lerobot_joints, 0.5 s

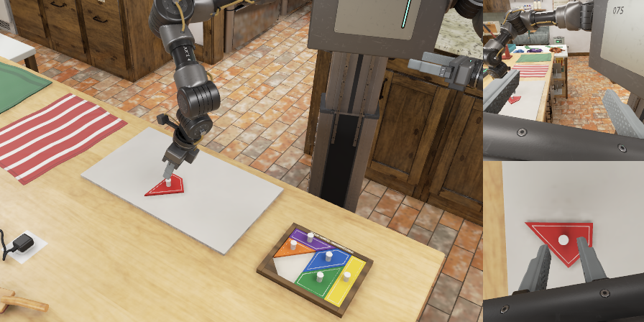R joints 89 47 -124 89 -74 -12 57, 476 -502 79, -8 -37 -93, -98 21 0, 36. L joints 48 39 -25 122 -61 44 -123, 366 99 435, -41 -91 -7, -88 41 -25, 110. Torso joints 927. Camera 1509 -152 1006, -76 -11 -64, -17 98 3
{"right_j1.pos": 89.3, "right_j2.pos": 46.6, "right_j3.pos": -123.7, "right_j4.pos": 89.0, "right_j5.pos": -74.1, "right_j6.pos": -12.2, "right_j7.pos": 56.9, "right_grip.pos": 33, "left_j1.pos": 47.7, "left_j2.pos": 39.3, "left_j3.pos": -24.9, "left_j4.pos": 122.3, "left_j5.pos": -60.6, "left_j6.pos": 43.8, "left_j7.pos": -122.6, "left_grip.pos": 100, "t1.pos": 926.6}

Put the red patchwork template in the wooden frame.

{"right_j1.pos": 83.8, "right_j2.pos": 45.7, "right_j3.pos": -124.1, "right_j4.pos": 83.5, "right_j5.pos": -68.8, "right_j6.pos": -13.7, "right_j7.pos": 53.5, "right_grip.pos": 33, "left_j1.pos": 47.7, "left_j2.pos": 39.3, "left_j3.pos": -24.9, "left_j4.pos": 122.3, "left_j5.pos": -60.6, "left_j6.pos": 43.8, "left_j7.pos": -122.7, "left_grip.pos": 100, "t1.pos": 926.6}
